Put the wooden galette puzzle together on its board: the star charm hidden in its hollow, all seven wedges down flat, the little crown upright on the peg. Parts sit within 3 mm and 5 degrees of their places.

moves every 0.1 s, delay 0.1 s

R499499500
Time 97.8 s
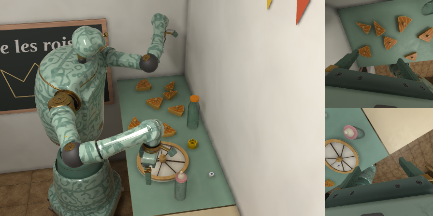C538 R491763487500600500482500402110e422728475 L499754694501600500481500402110e485724628

B501497500
L499499500 B503488501
B506477502
B510466503
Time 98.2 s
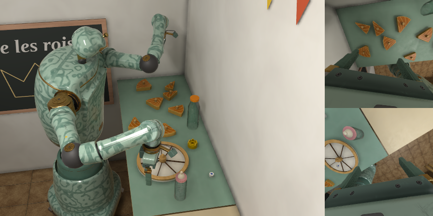C538 R492763485500600500482500402110e422728473 L499754692501600500481500402110e485724626

B513456504
B515448505
B516443505
B517440505
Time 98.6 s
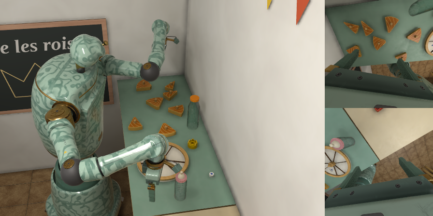C538 R495763464500600500483500401110e426728454 L500754672501600500482500402110e486724608

R500500500 B517440505
B516441505
B515445505
B514451505
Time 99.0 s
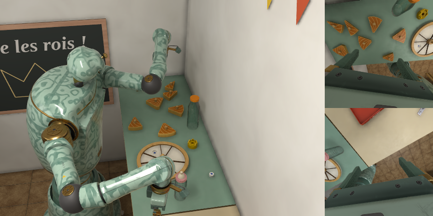C538 R500763438500600500485500401110e431728427 L501753646501600500484500401110e489724582

B512458504
B509468503
B506479502
B503491501
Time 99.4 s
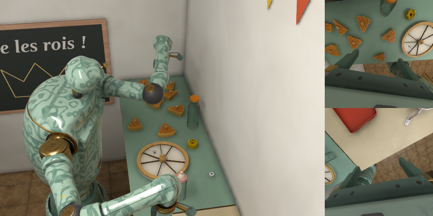C538 R504763422500600501486501401110e435728408 L502753629501600500485500401110e491724564

hold
hold
hold
hold
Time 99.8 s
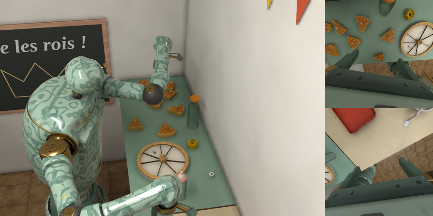C538 R504763422500600500486500401110e436728406 L502754629501600500485500401110e491724562

hold
hold
L497497502501500501460
L492493505503500504460
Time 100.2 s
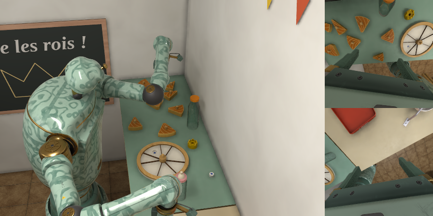C538 R504763421500600500486500401110e436728406 L502753629501600500485500401109e491724562

L482485511508500509460
L471475518512500515473
L460464520516497522500
L451456519518494526500e504509506
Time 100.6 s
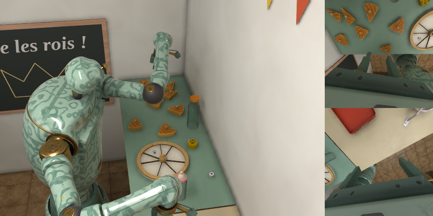C538 R504763421500600500486500401110e436728406 L493745635483598514485512402043e491723562

L448451512518491527500e509522514
L448451502518486528500e510528518
L451452491516481527500e508527517
L454454480515478524500e507524518
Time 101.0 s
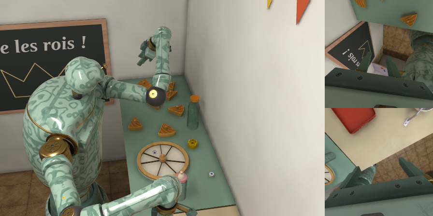C538 R504763421500600500486500401110e436728406 L470724638443576532492533406043e494730567

L458458469513475521500e505521515
L464463459512472519500e503518512
L472469448512470517500e502519512
L478475439511469514500e501517508
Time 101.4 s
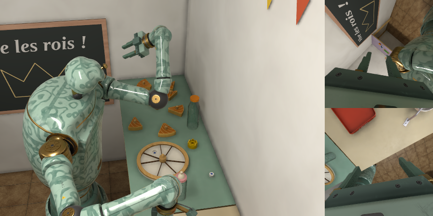C538 R504763421500600500486500401110e436728406 L453706623414549516514552416043e496738573

L487483434510469510500e501518510
L496491433509471506500e501520514
L505501434508474503500e501522521
L512508436507478500500e502523531
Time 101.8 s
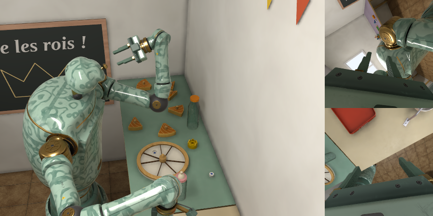C538 R504763421500600500486500401110e436728406 L449700594409538484539567437043e496746577

L519515439506482496500e503519549
L524521444505485493500e502510561
L530528448505489491500e500498559
L535533452504492490500e500491542
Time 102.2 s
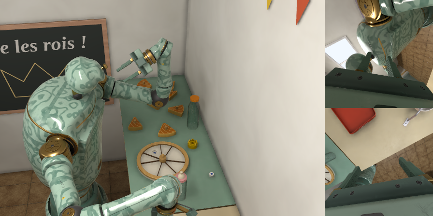C538 R504763421500600500486500401110e436728406 L458707568417545467556569455043e497753596

L539536457504496487500e501481533
L542539462504499485500e502473524
L544541468503503484500
L546543472503506482500
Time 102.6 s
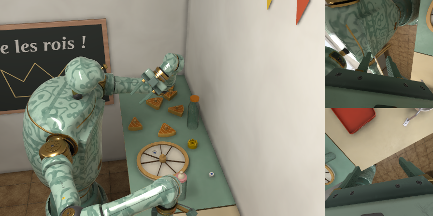C538 R504763421500600500486500401110e436728406 L475724549428562468569560461043e498746611

L548544477504508481500
L549545482504510480500
L550546486504512480500
L551546488504514479500
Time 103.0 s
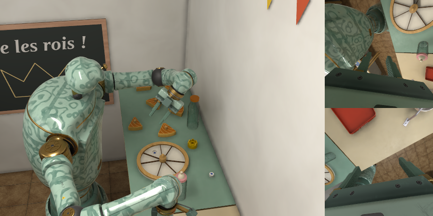C538 R504763421500600500486500401110e436728406 L496744540444581481577543453043e499732610

L552545491504516478500
L552545493504518478500e501495476
L552545496504519478500e501503477
L553545497504520477500e501507479
